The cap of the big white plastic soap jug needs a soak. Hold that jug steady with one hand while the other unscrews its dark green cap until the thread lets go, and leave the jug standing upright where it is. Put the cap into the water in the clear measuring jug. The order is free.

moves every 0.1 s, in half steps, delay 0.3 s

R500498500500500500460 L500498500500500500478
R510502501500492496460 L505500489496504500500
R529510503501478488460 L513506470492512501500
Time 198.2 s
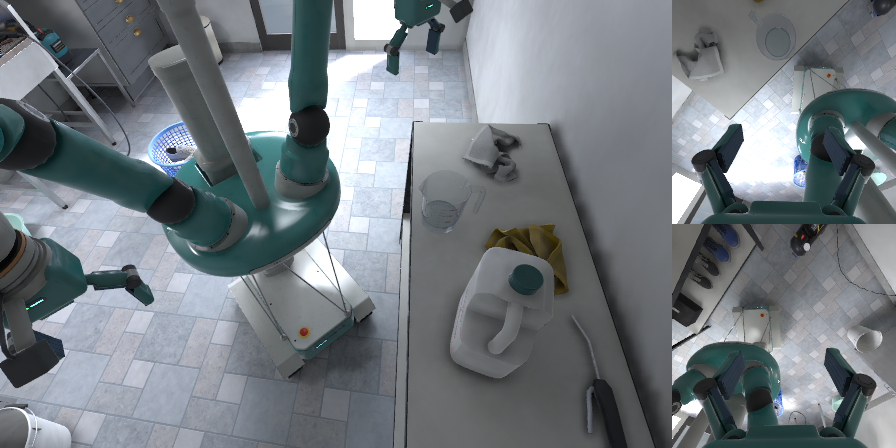C553 R421593288500600500419500441096e385563343 L532593418500600500419500441096e484561465

R553520504503462475500 L522512445488522501500
R577530505502448466460 L530514426484528502500
R593538505501442460469 L536514415480530500500
R604540508501442456500 L538514415480528498500
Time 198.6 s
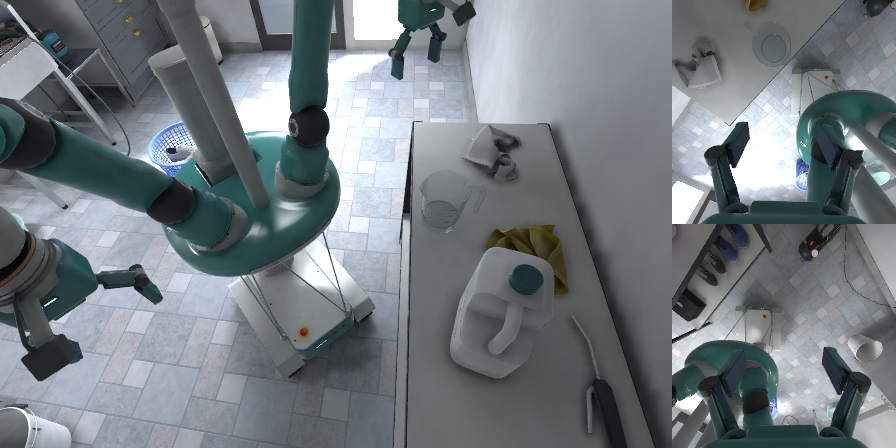C553 R425595288506600501427505432087e385563343 L533594414499600496416497446078e485561463

R610542509498448452500 L538512415482526498500
R614544509496454450500 L538510413482524498500
R616544506494460452500 L538510413482522498500
R616544507495468454500 L538510415481520496500
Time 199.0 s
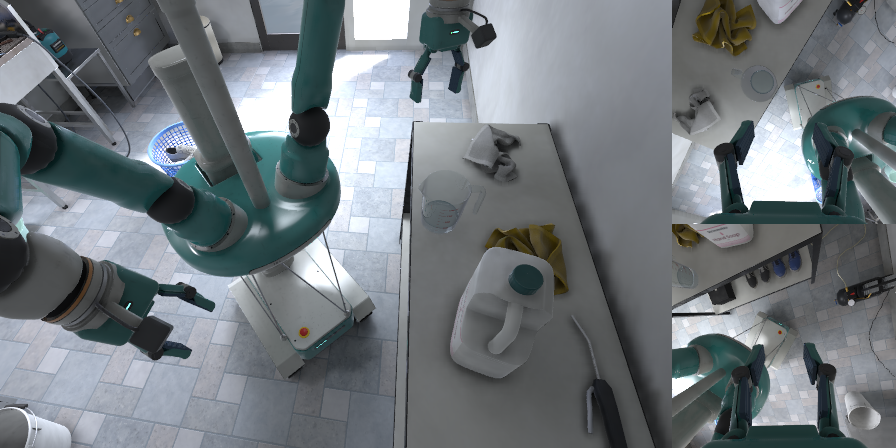C553 R443602289530595509460521411050e386563341 L540597398497599485407492464074e493560454

R616544508495476458500 L538510415481520496500
R614544509493482461500 L538510415481518496500
R616544506492488463500 L538510415483516496500
R616546506490492467500 L538510415483516496500
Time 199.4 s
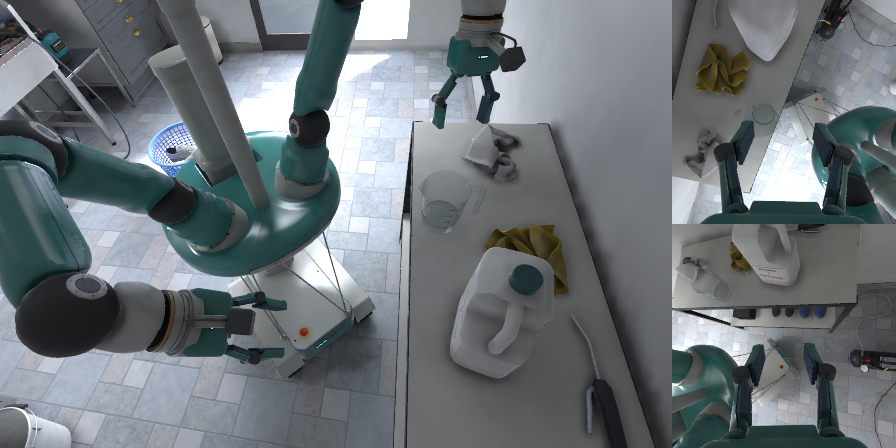C553 R471613291559578520500525403050e390566336 L550600377494596472402489484074e502561443

R614546509491496471500 L536512415483516496500
R612546507489500475500 L537516417483514494500
R612546507489504479500 L535520417483512494500
R612548507490506483500 L530522416485512496500
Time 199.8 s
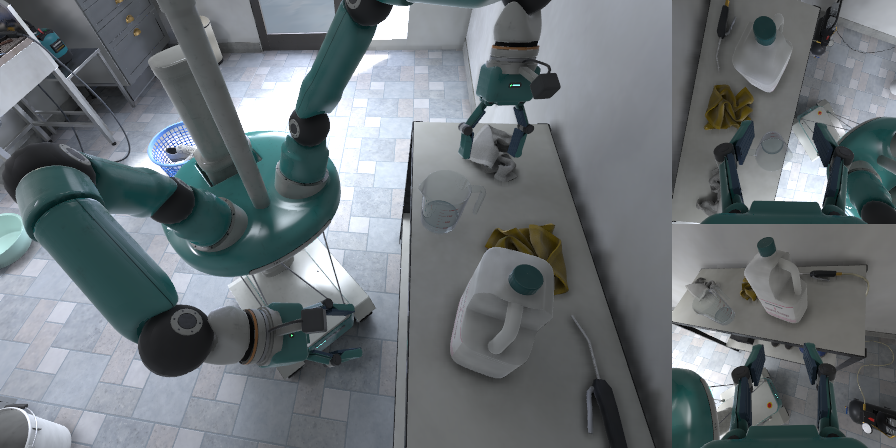C553 R496624292575563522514517402050e400571329 L558603358492592461400491498074e511566430

R612550509490506487500 L528526416485512496500
R612550507489508489500 L527534418485510494500
R608548507491508493500 L519540425487508493500
R600546508491508495500 L513542436489506495500
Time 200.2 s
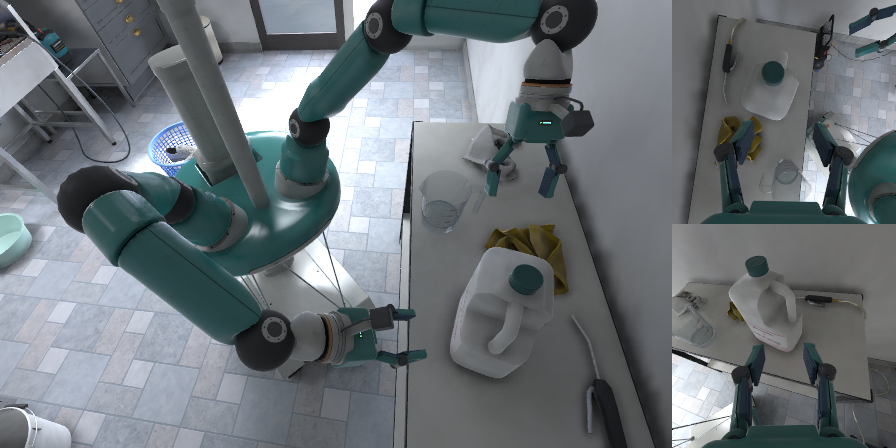C553 R520634294583553516514508401050e415578325 L565608339491588453401494509074e519573417

R580538509494506497500 L506538451492504497500
R555526508 L500530468
R531512504 L496516484498502498500
hold
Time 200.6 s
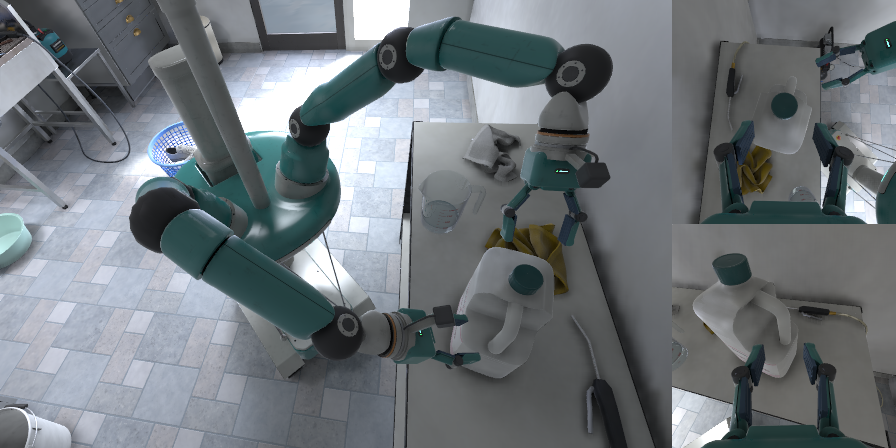C553 R542646295586550508509501400050e432589324 L569618324491584446401499515074e524582406

hold
hold
hold
hold
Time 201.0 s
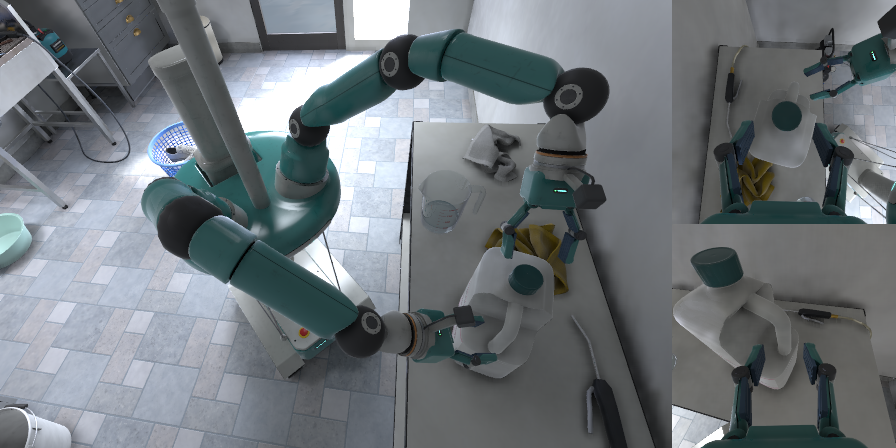C553 R548648295586550507508501400050e438595324 L569621320491583445401500516074e525584403

hold
R498494502 L498494502
hold
L498494502
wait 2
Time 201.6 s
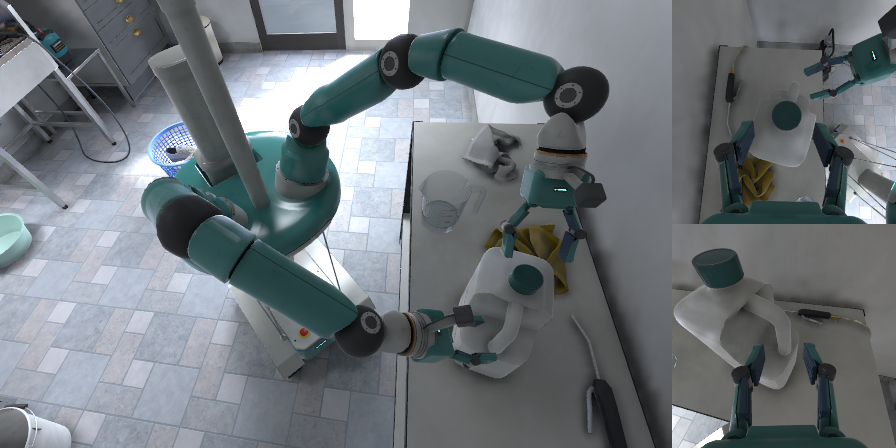C553 R548648295586550507508500400050e438595324 L569621320491583445401500516074e525584403

R521508504 L495514491
R541522505 L491532479
R553532506 L493542471
R553530504 L492542469
R541522505 L491532477
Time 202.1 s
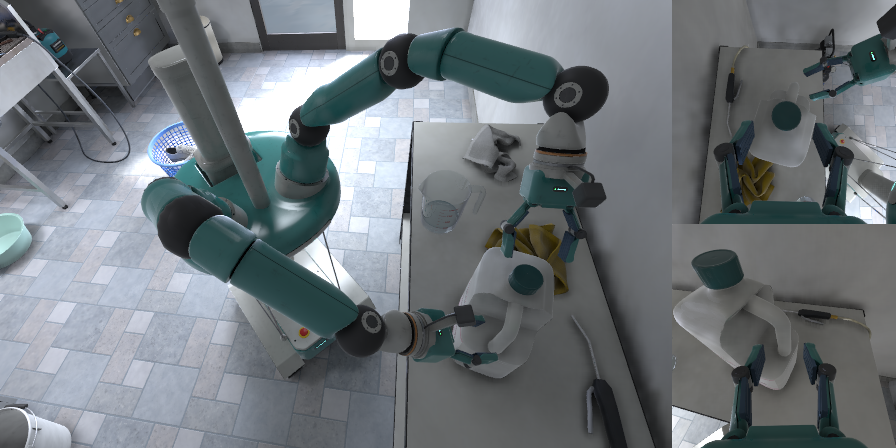C553 R549649296586550507508500400050e440596324 L569622320491583445401500516074e525584403

R527514505 L494520487
R512504503 L497508494
hold
hold
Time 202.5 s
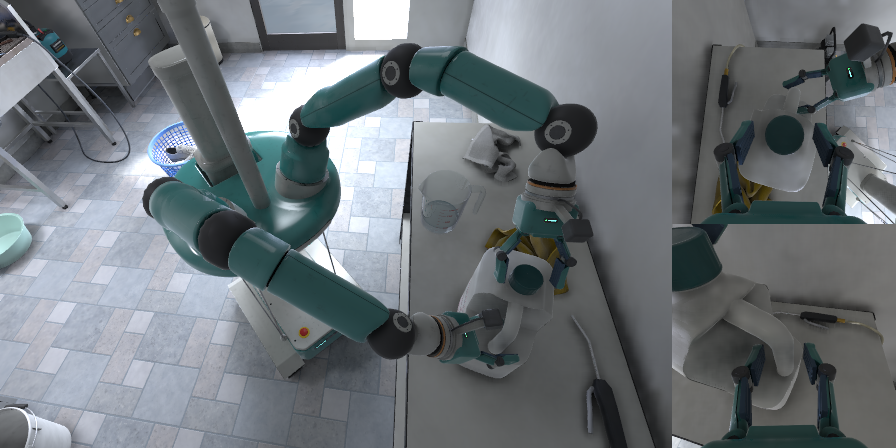C553 R560656296586550508508501400050e449607325 L567631313491583445401500516074e525586400

R498496502
R498496502498502500460 L498496502500500500460
R500496502498500500460 L498496502500500500460
R500496502500500500460 L498496502500500500460
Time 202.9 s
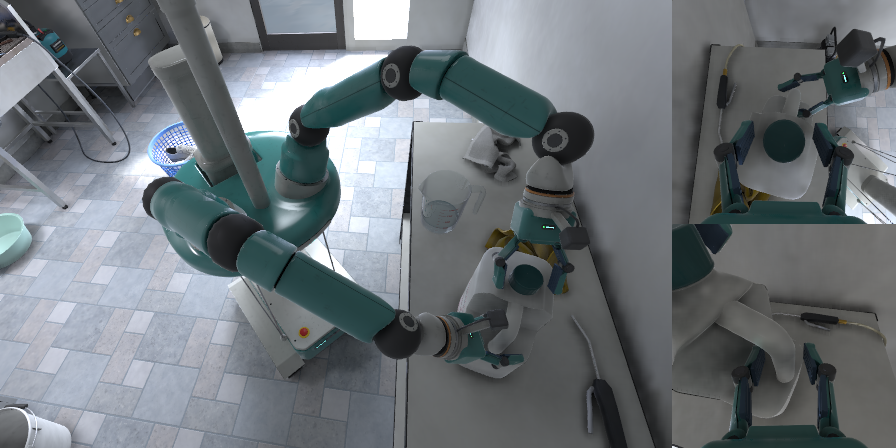C553 R562657297586550507508500400050e450609326 L567632312491583445401500516074e525587399

hold
R498496500500500500460 L500498502500500500460
R498496502500500500468 L500496502500500500460
L498496502500500500490
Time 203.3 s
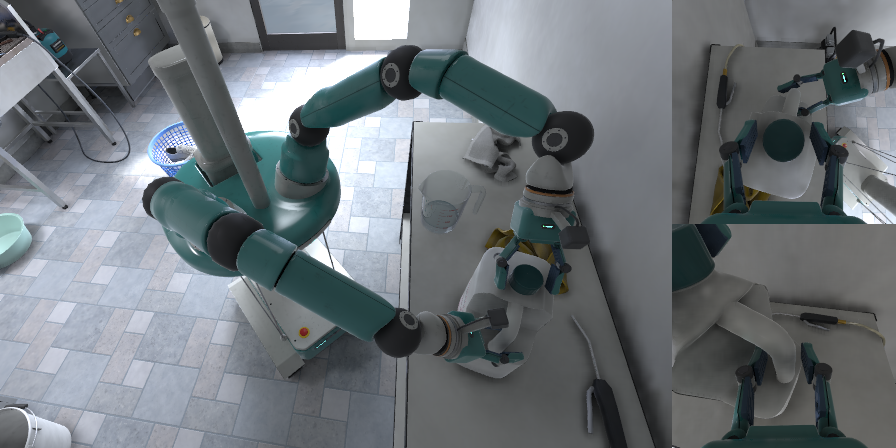C553 R562657297586550507508500400038e450609326 L567632313491583445401500516062e525587399

L498496502500500500490
L498496502500498500490
L500496502498486500500
L500496502500472500500
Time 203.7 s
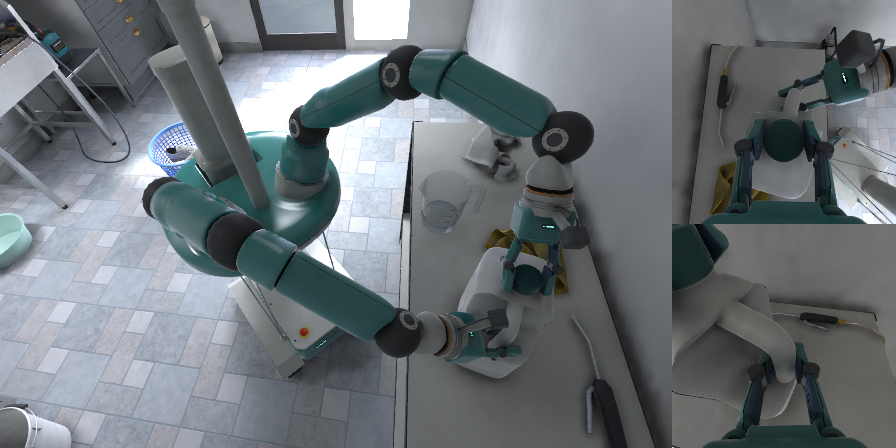C553 R562657297586550507508500400023e450609326 L567632313491583445401500516046e525587399

L502496502500450500500
L502496502500434500500
L502498502500424500500
L502498504500422500500
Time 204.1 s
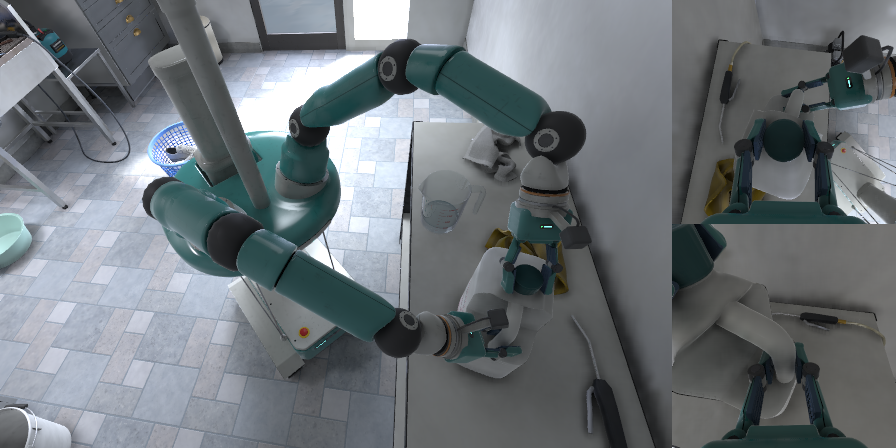C553 R562657297586550507508500400023e450609326 L567632313497583444400500504046e524585401

L502498504500422500500
L502498504500424500500
L500498504500424500500
L500498504500424500500
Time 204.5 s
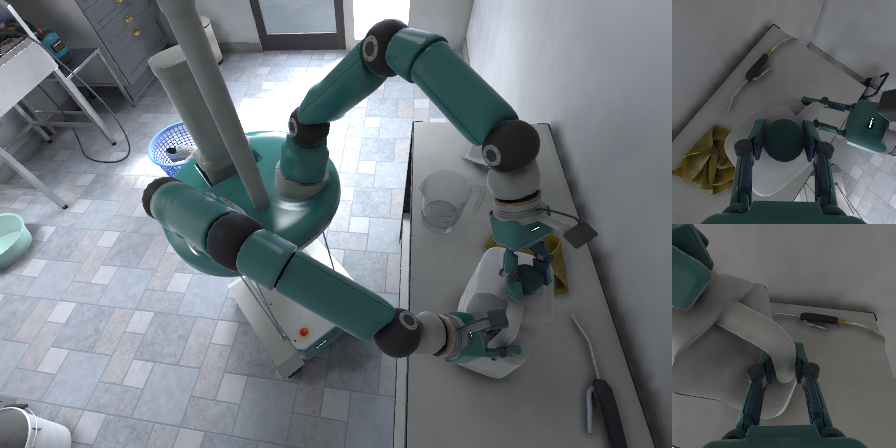C553 R562657297586550507507500400023e450609326 L568632313527583451413500451046e518577404

L500498504500422500500
L500498504500424500500
L498498504500438500500
L498498504500454500500
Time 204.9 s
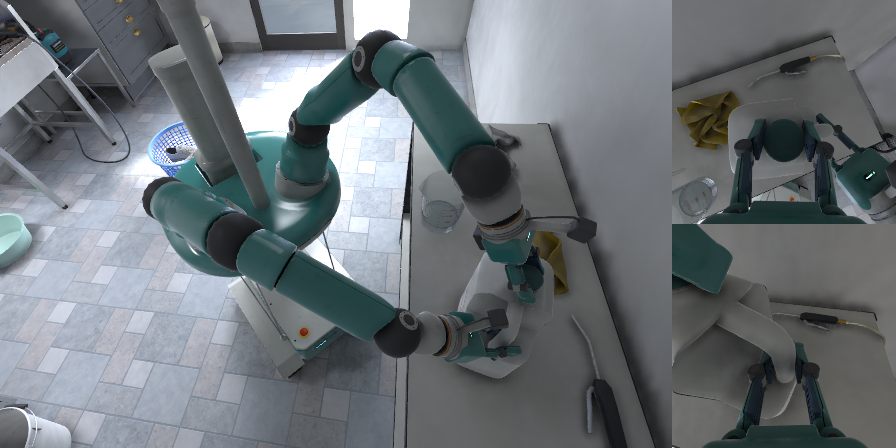C553 R562657297586550507507500400023e450609326 L569632313549583474453500412046e513578397

L498498502500474500500
hold
hold
L498498500500500500515
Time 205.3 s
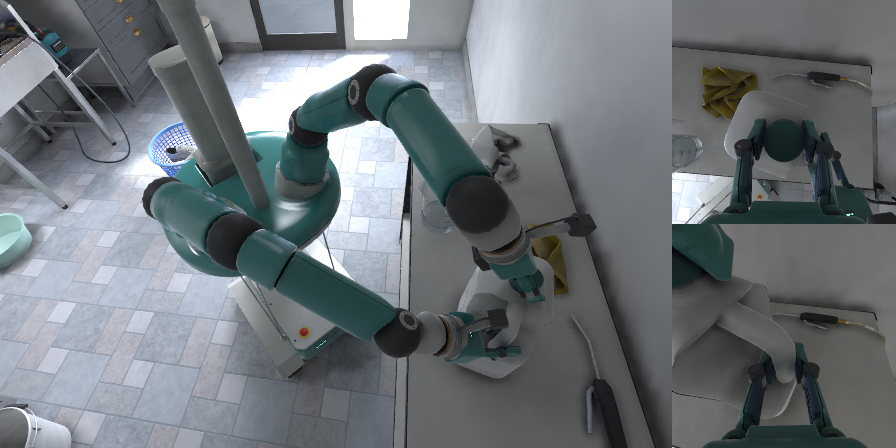C553 R562657297586550507507500400023e450609326 L569632314556583496493500400046e510586384

hold
hold
hold
L498496504500502500500
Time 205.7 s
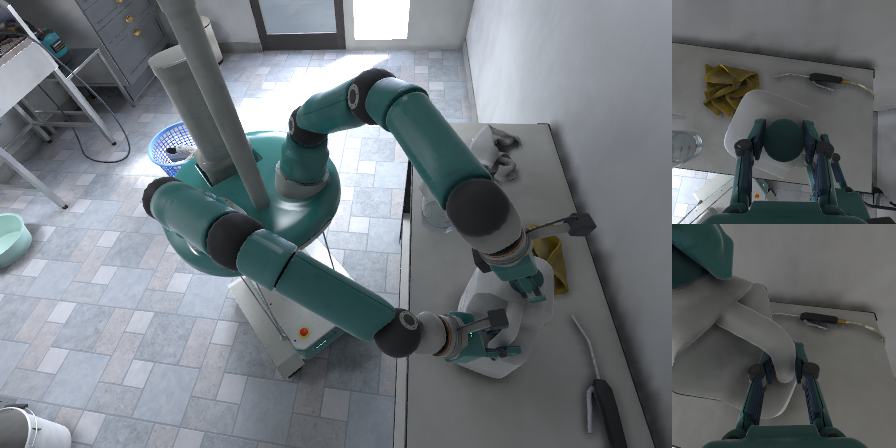C553 R562657297586550507507500400023e450609326 L569632314556583497494500400048e510587383

L498496502500520500500
L498496500500540500500
L498496500500562500500
L498496498500580500500
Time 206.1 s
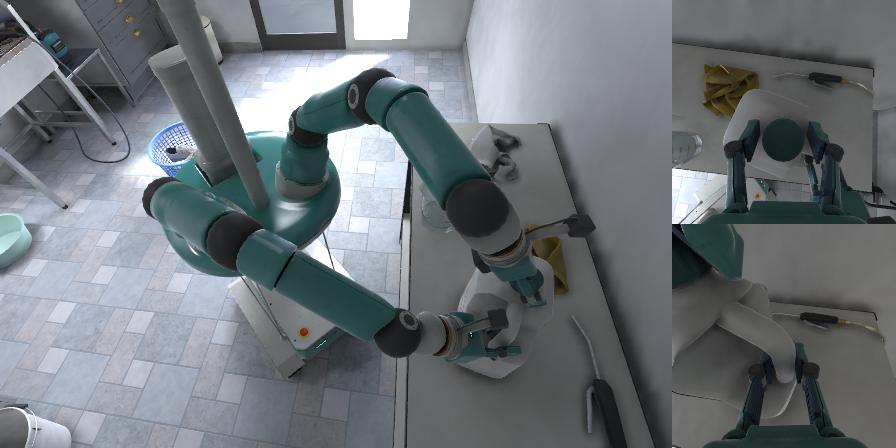C553 R562657297586550507507500400023e450609326 L569632314556583496492500400061e510587383

L498494498498586500500
L496494500498584500500
L496496500500580500500
L496496498500578500500
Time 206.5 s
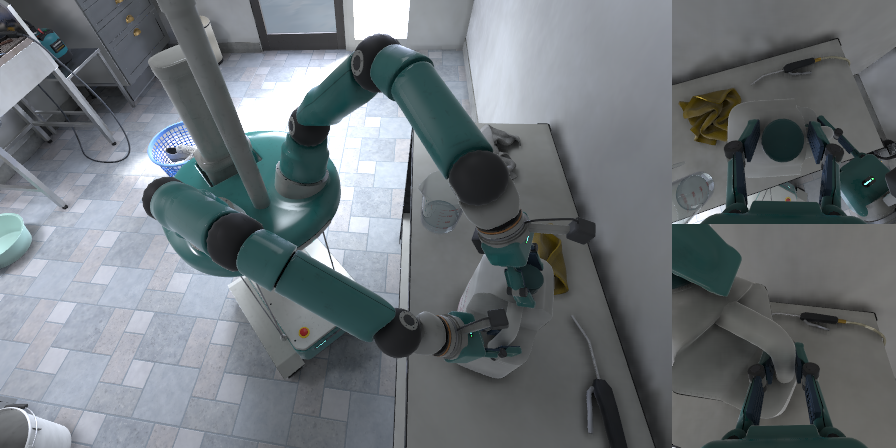C553 R562657297586550507507500400023e450609326 L568632313547583470445501416061e512578395

L496496498500580500500
L496496500500580500500
L494496501500576500500
L494496501498564500500
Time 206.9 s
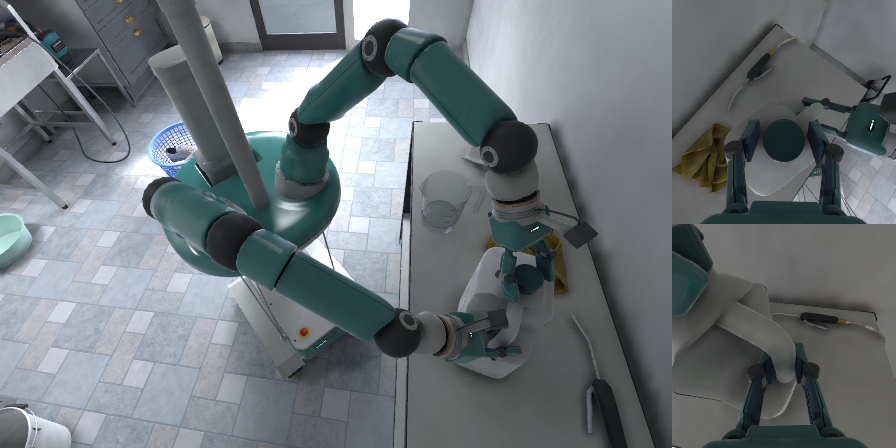C553 R562657297586550507507500400023e450609326 L568632313522583449408500461061e517577404

L494496501498544500500
L496498502500520500500
hold
L498496502
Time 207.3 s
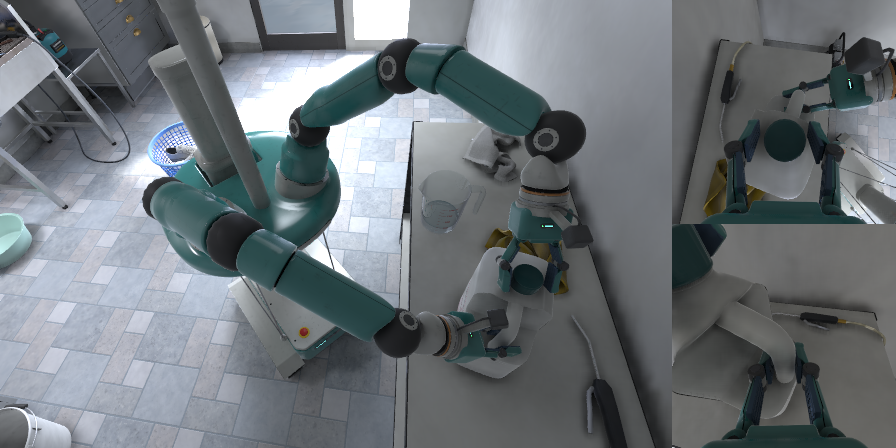C553 R562657297586550507507500400023e450609326 L567632313494583444401500511061e524584401

hold
L498496502500500500460
L498496502500500500460
L498496502498500500460
hold
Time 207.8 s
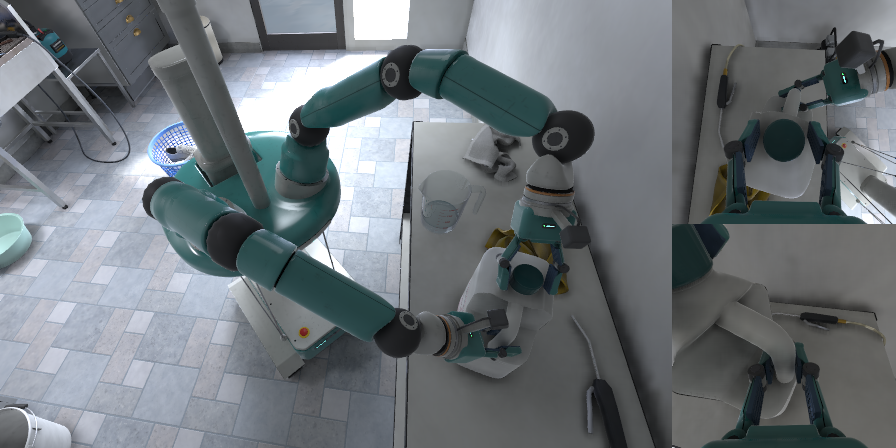C553 R562657297586550507507500400023e450609326 L567632313491583445401500516061e525587399

L500498502500500498460
L498498500500500500490
L498498500500500500490
L498498500500500500490
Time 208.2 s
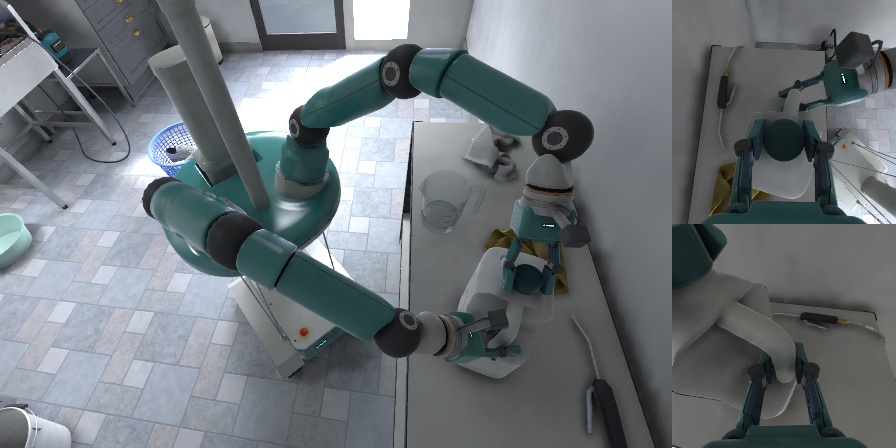C553 R562657297586550507507500400023e450609326 L567632313491583444401500516046e525586400

L500498500500494500500
L500498500500482500500
L500498500500466500500
L502498502500448500500
